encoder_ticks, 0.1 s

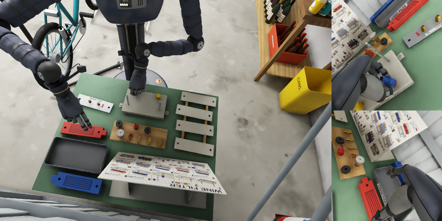R joints 33 68 -46 118 53 -56 27, 490 -278 952, 0 0 -100, 94 34 0, 96, tips 15 -12 123, 24 105 124, 6 106 125, -10 40 67, -22 39 60. L joints 16 18 -69 120 -5 -82 48, 343 -39 845, 2 -2 -100, -91 42 -3, 8, tips 15 -30 124, 17 -61 125, 7 -45 63, -10 -43 56, -22 -42 51. Torso joints 765. Camera 892 -66 1751, -41 16 -90, 21 97 8
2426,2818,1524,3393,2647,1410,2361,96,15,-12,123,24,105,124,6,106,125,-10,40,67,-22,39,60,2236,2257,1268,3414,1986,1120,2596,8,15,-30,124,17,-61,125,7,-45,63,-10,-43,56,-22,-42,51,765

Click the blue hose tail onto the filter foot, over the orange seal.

2427,2817,1524,3391,2648,1409,2359,96,15,-12,123,24,105,124,6,106,125,-10,40,66,-22,38,60,2234,2258,1267,3409,1986,1125,2597,0,19,-59,113,21,-32,113,7,-45,63,-10,-43,56,-21,-41,51,764
